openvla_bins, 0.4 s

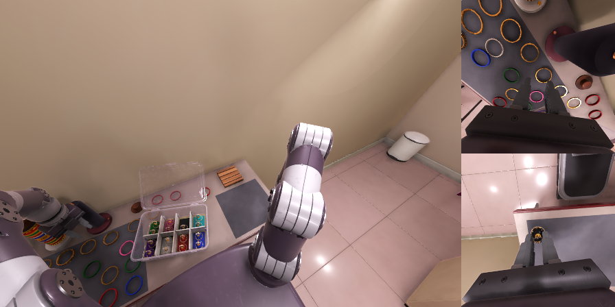R 226 268 774, 1 71 70, -84 39 -39, 19. L -574 298 594, 0 72 69, 32 -66 68, 30. Base. Camera 1618, 0 -72 -70

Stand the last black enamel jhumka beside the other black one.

111 99 96 128 131 130 1 128 128 128 128 128 128 83 128 128 128
